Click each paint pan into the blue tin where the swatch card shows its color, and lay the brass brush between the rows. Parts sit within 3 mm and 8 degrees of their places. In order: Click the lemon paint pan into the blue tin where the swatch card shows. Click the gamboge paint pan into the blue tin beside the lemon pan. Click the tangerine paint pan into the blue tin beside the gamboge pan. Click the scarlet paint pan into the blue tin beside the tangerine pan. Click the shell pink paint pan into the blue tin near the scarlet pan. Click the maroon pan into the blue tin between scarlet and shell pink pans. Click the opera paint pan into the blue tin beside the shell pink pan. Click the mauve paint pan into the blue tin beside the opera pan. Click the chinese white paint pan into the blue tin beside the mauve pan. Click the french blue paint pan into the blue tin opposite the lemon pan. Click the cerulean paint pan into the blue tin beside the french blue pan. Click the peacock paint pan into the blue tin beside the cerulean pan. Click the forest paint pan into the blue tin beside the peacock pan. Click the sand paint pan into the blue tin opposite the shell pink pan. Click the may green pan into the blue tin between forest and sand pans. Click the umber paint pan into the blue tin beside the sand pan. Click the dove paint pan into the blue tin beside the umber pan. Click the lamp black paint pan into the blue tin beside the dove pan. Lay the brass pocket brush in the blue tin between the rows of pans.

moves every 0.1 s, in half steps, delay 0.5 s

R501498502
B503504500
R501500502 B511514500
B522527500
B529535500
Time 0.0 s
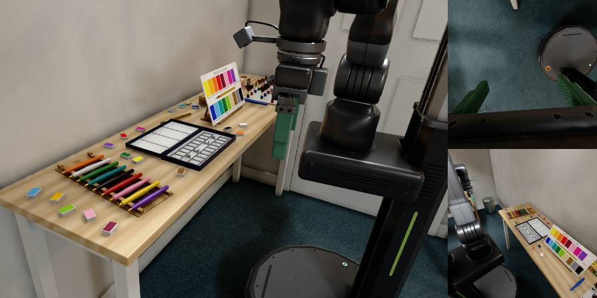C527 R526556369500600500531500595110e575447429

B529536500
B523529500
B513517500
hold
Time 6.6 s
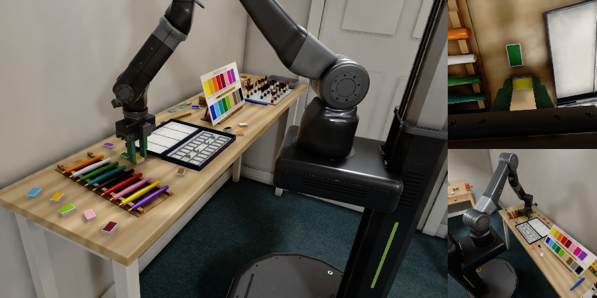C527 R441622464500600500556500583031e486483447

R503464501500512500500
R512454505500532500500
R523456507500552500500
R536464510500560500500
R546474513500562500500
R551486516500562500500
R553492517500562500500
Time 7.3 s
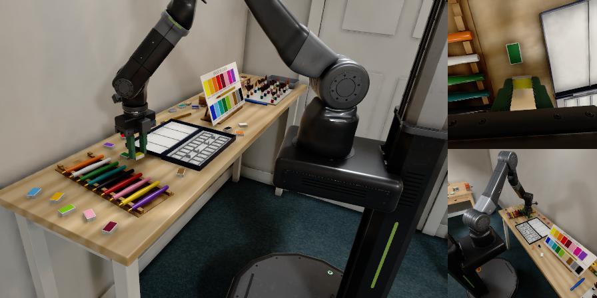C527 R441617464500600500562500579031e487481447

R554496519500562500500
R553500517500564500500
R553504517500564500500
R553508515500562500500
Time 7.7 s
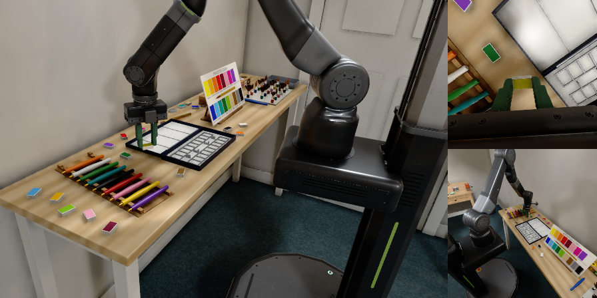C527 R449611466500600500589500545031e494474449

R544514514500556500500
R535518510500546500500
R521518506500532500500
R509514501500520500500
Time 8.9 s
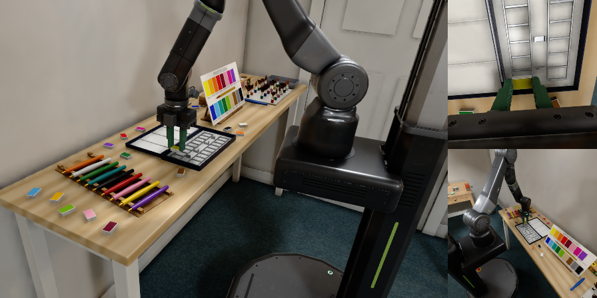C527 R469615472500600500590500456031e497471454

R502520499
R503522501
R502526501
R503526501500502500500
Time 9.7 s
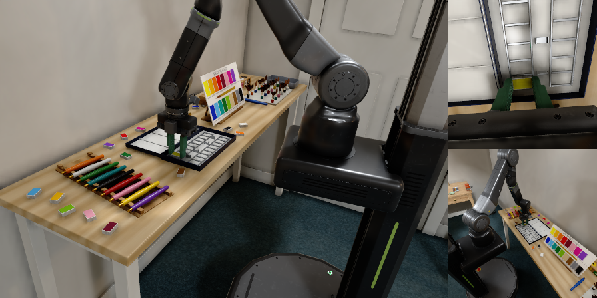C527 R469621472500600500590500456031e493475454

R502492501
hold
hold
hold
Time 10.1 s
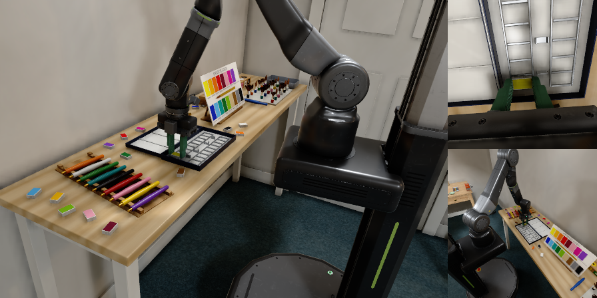C527 R469621472499600500590501456031e493475454

R502494499500500500510
hold
hold
hold
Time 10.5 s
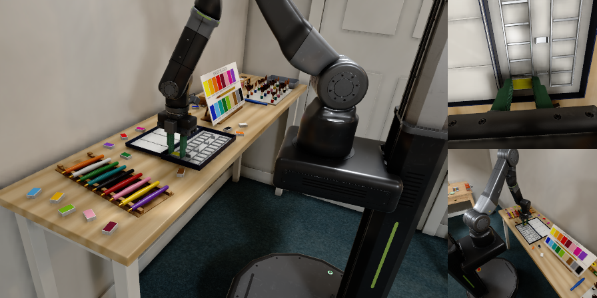C527 R469621472499600500590500456031e494474454

R500490500502498499500
R499470498500492500500
R486454483500476500500
R461446462500456500500
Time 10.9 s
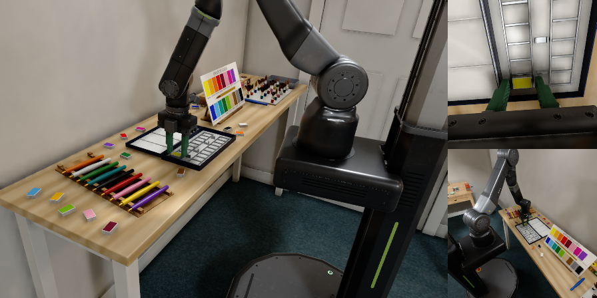C527 R469620472499600500590501456041e494474454

R438456442500442500500
R428472430500436500500
R425488425500436500500
R423496425500438500500
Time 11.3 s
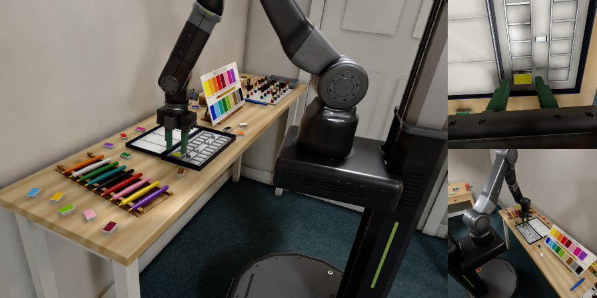C527 R469616472499600500592500460041e496472454

R423498425500438500500
R423498425500436500500
R423498425500436500500
R423500427498438501500
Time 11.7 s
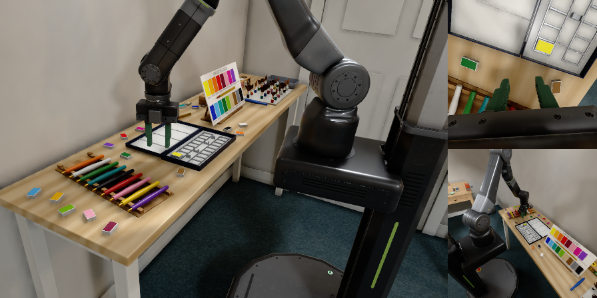C527 R455608459500600500600500502041e499469446

R423500427498438501500
R425500427499438502500
R425502425501436502500
R423506427500436500500
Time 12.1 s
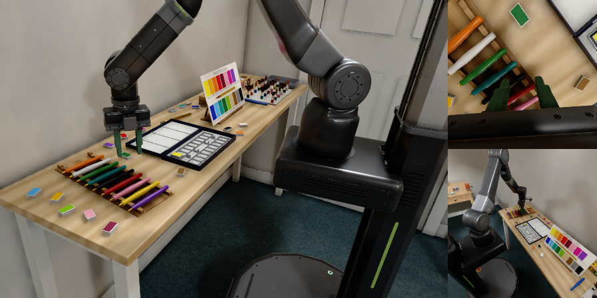C527 R438608443500600501588500547041e494474436

R429514434500440500500
R441524445498448501500
R460528460499460502500
R480528481499474503500
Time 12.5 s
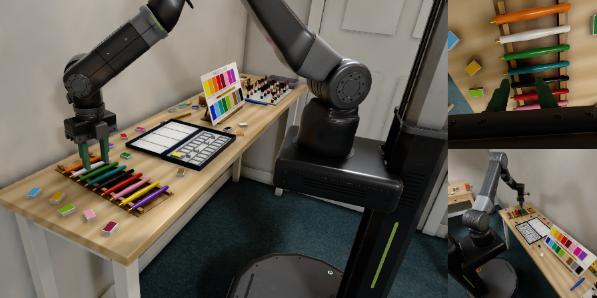C527 R421608427500600500558500582041e488483428

R494518494498486501500
R500508500500494500500
hold
hold
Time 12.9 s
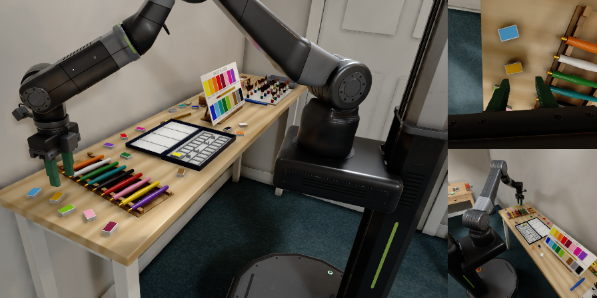C527 R407612413500600500519500598041e481496420

hold
hold
hold
hold
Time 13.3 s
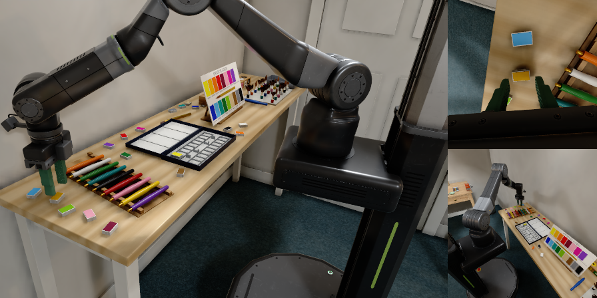C527 R405616412500600500510500600041e479501418

R503496503
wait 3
R501510497
R501520496
R501524496
R502520499
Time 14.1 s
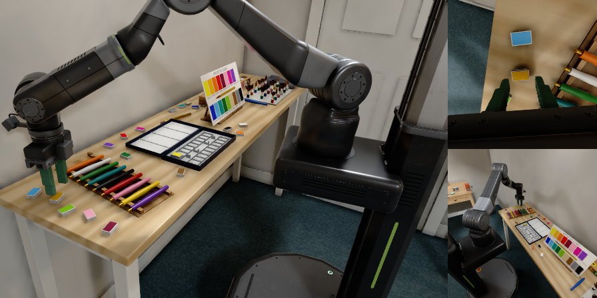C527 R405616412500600500510500600041e479501418

R503514501
R503508501
hold
hold
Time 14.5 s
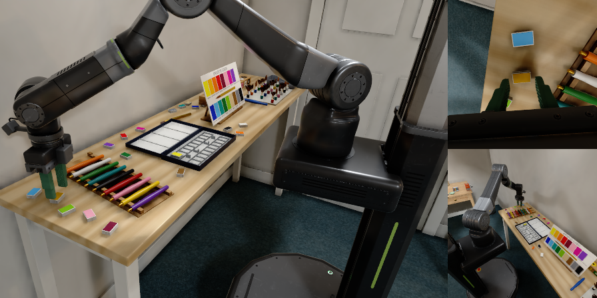C527 R405619411500600500510500600041e479503418

R503498501498500501460
hold
hold
hold
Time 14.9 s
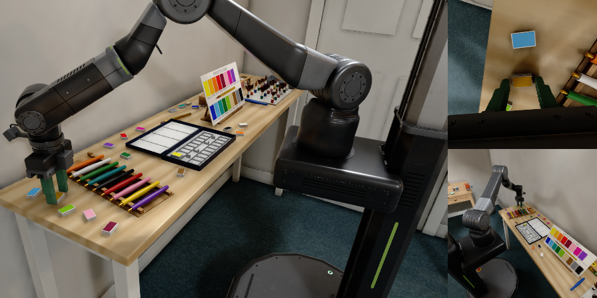C527 R405622411500600500510500600041e478505417

hold
hold
hold
hold
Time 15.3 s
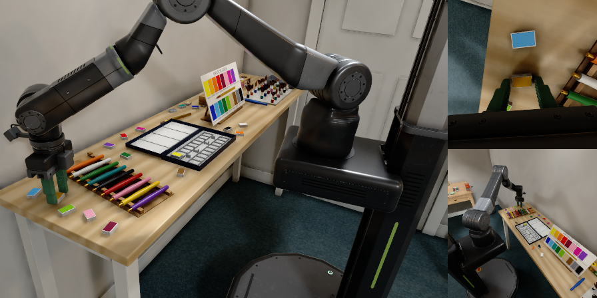C527 R405622411500600499510501600031e478505418

R503480501500498500500
R506460505500494500500
R524440522500482500500
R545436543500470500500
R561450563500466500500
R570472572500466500500
R576488577502464499500
R578496576502464499500
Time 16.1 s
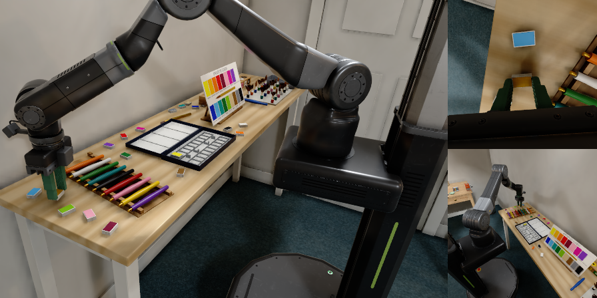C527 R405618411500600499508501600031e479502418

R578498576500464500500
R576498577500464500500
R576498577502464499500
R578498576502464499500
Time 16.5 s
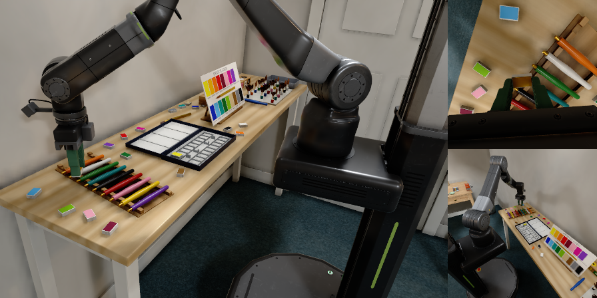C527 R415609421500600499488501599031e486487425

R578498576500464500500
R576500577500464500500
R576500577500464500500
R576502577502464499500
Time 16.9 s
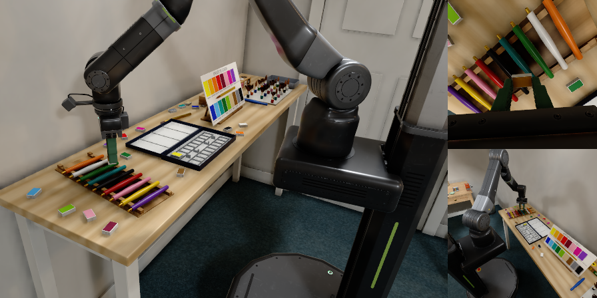C527 R431608437499600499462500592031e492477434

R576506577502464499500
R575512573500466500500
R563520562500470500500
R551528549502474499500
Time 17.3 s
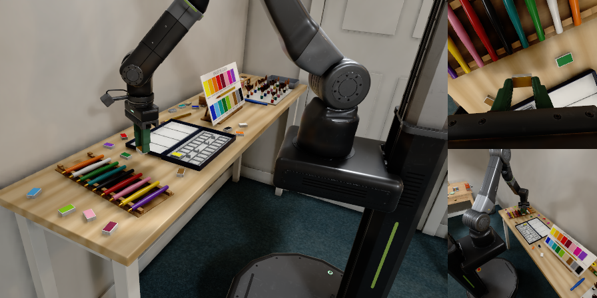C527 R449608456499600499436500577031e497471443

R530530529502480499500
R514524510500488500500
R505512503
hold
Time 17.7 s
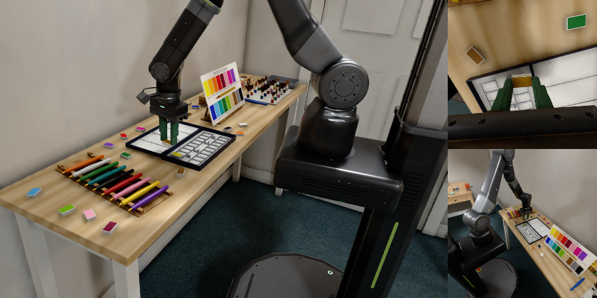C527 R465610472499600499418500558031e501467453

hold
hold
hold
hold
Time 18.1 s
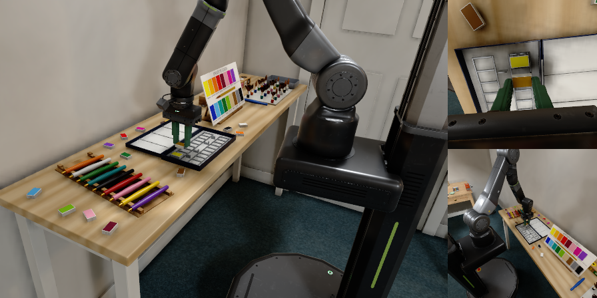C527 R472616479500600500411500545031e498470459

R499500498
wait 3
R501508497500498500500
R503518495
R501520496
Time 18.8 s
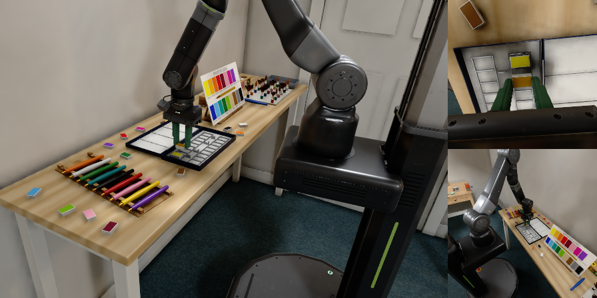C527 R472616479500600500410500545031e498471459

R501516497
R502518499
R502522499
R502522499
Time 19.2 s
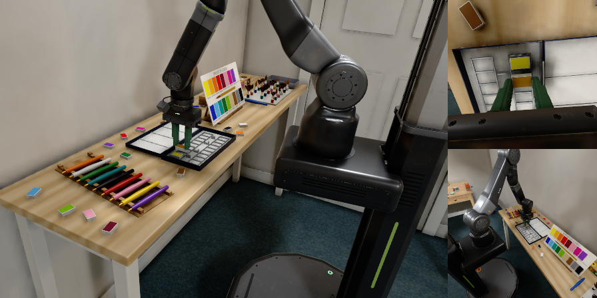C527 R472617479500600500410500544031e497471459

R500526500
hold
hold
R502518499
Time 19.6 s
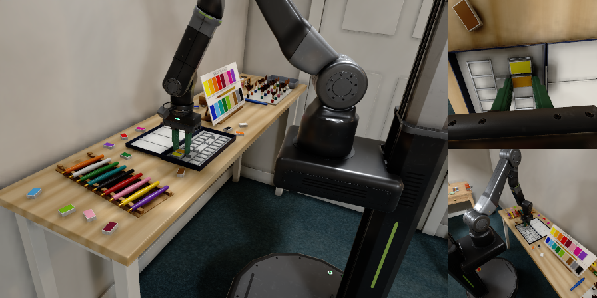C527 R472621478500600500410500544031e494474459

R502508499
R502500499
R502494499
hold
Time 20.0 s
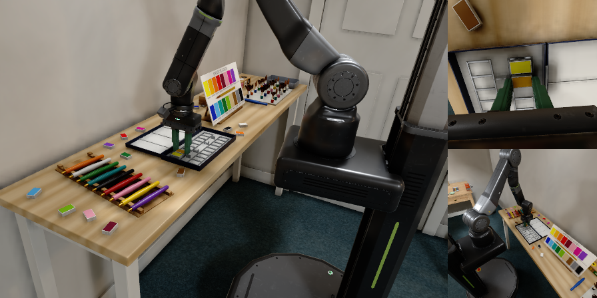C527 R472621478500600500410500544031e494475459

R502492499
hold
R502494499
hold
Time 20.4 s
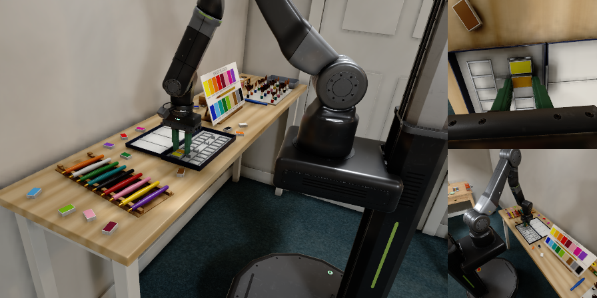C527 R472621478500600500410500544031e494475459

R500496500502500499510
hold
hold
hold
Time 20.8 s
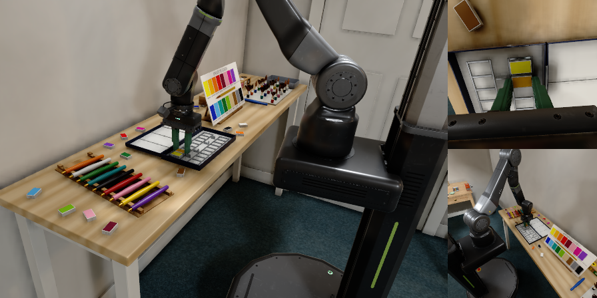C527 R472621478500600499410500544031e494474459

hold
hold
R502496499
R504480501500498500500
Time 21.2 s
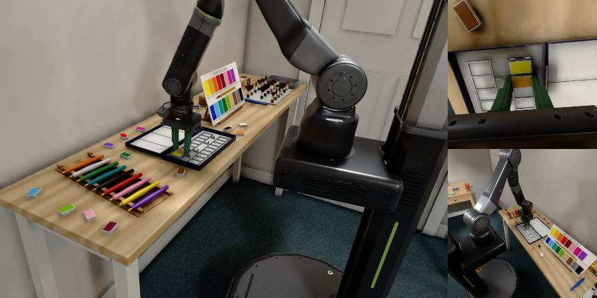C527 R472621478500600500410500544031e494474459

R511462507500496500500
R532450528500490500500
R556448552500484500500
R573464567500482500500
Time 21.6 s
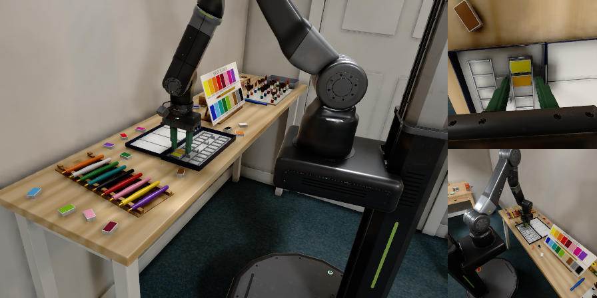C527 R472620478500600500410500544041e495474459

R581482573500482500500
R584494575500482500500
R582498575500482500500
R584500575502480499500
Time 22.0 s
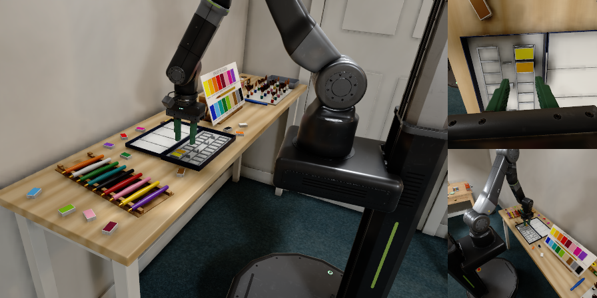C527 R476612482500600500408500539041e501468460

R584502575502480499500
R582504575502482499500
R579510574500482500500
R570522564500482500500
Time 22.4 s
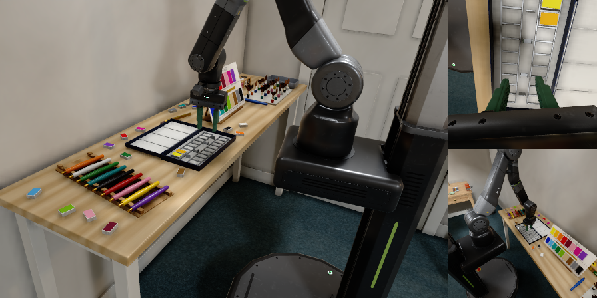C527 R493608498499600499403500526041e511463471

R556530552502486499500
R532530530502490499500
R516526510502494499500
R504514501
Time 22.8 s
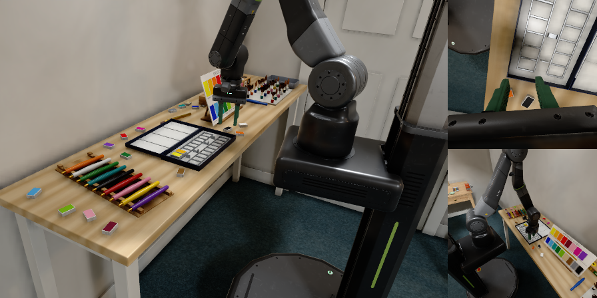C527 R510609514499600500401499513041e519462485

hold
hold
R499508496
R498516494
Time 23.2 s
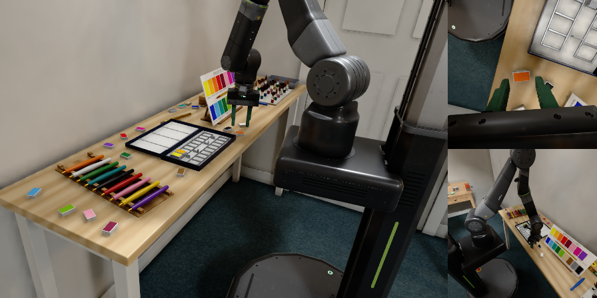C527 R520615524499600499400499503041e522467498

R499520496499498498500
R501520497
R501516497
R501508497
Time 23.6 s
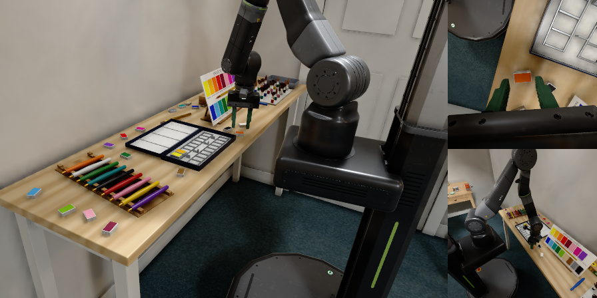C527 R520616524499600500400499503041e521468500

hold
hold
R501500497500500500460
hold
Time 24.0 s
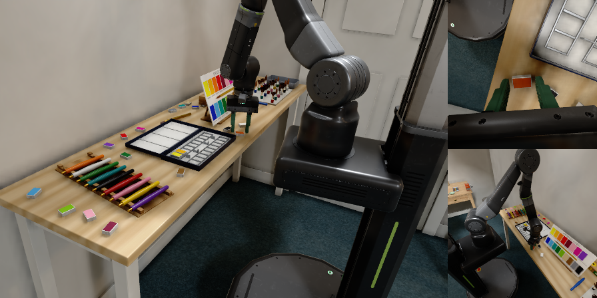C527 R520621523500600500400500502041e518472502

hold
hold
hold
hold
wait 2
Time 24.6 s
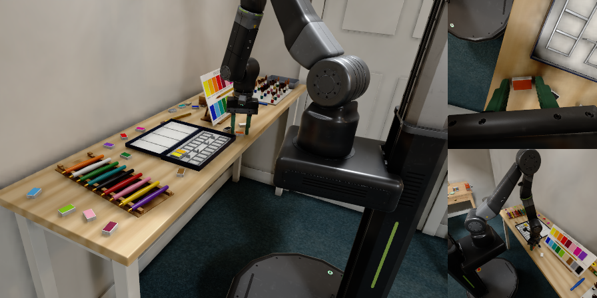C527 R520622523500600500400500502041e517473503

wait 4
R501480497503502501500
R496460493503504501500
R478444475500510500500
R455442457500516500500
R436454442500518500500
R425474433498518501500
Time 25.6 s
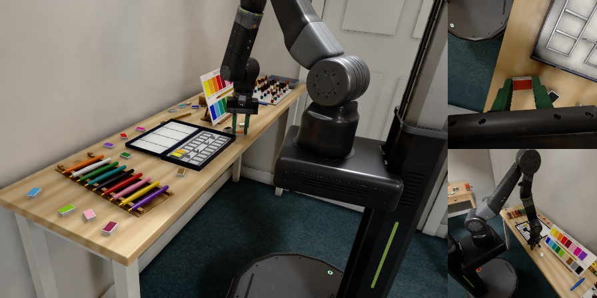C527 R520622523500600500400500502031e517473503

R420490430498520501500
R421496428500520500500
R421500428500518500500
R419502429499518503500
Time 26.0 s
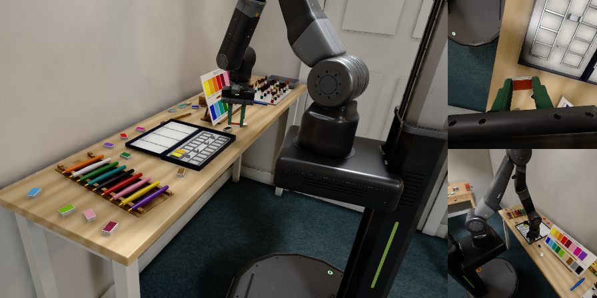C527 R513610517500600501401500511031e520464492

R422506430499520503500
R424512431498520501500
R436522440498516501500
R450528455500514500500
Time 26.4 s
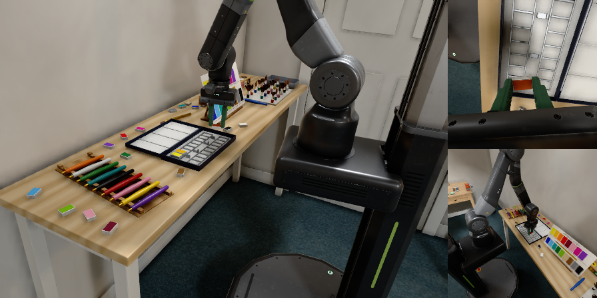C527 R497608502501600501403500525031e514462477

R471528473501510502500
R488524489499506503500
hold
R503504501
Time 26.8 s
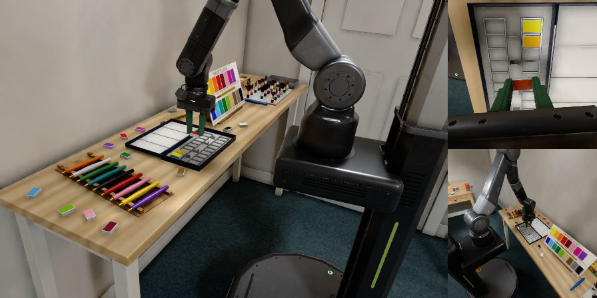C527 R480610487500600500407500538031e506465466

hold
hold
hold
hold
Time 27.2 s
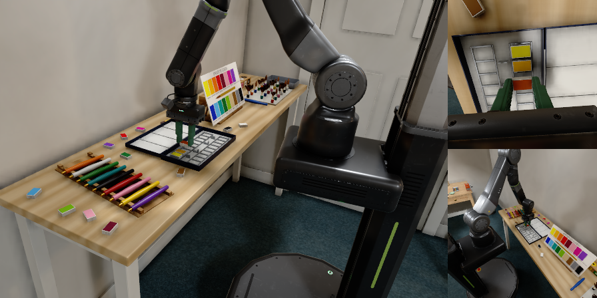C527 R474616482500600500410500544031e499470461

hold
R503498501
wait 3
R497508499
R497516497
R497518499500502500500
R500516500
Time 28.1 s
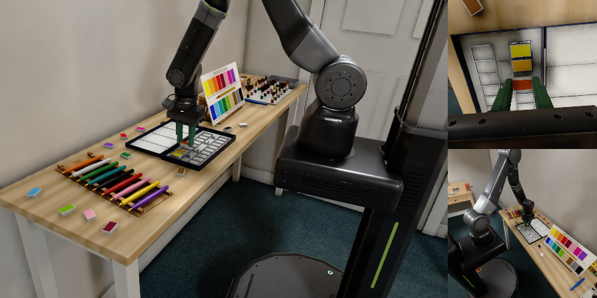C527 R474616483500600500410500544031e498470462

R502518499
R502522499
R502522499
R500526500
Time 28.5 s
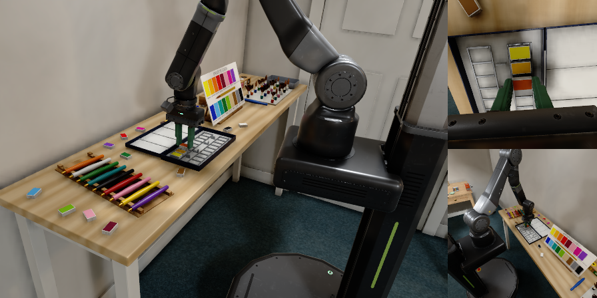C527 R474618482500600500410500544031e497472462

hold
hold
R500518500
R500508500
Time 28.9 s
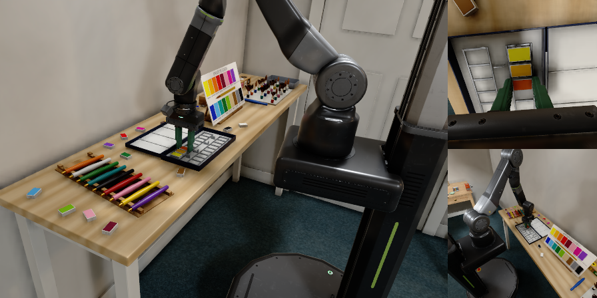C527 R474621483500600500410500544031e494474462

R500500500
R500494500
R500492500
R502492499
hold
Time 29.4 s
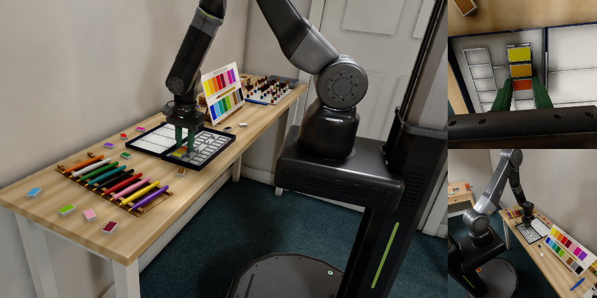C527 R474621483499600500410500544031e494475462

hold
hold
R502494499502498499510
hold
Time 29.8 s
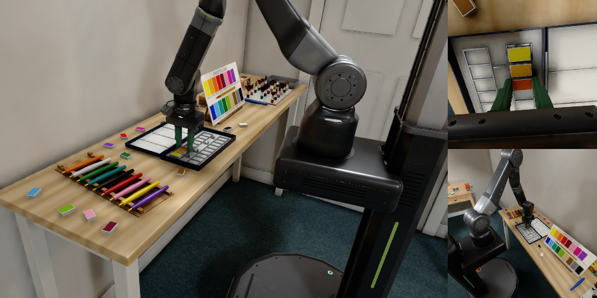C527 R474621483500600500411500545031e495474462

hold
hold
R502496499
R498480501500504500500
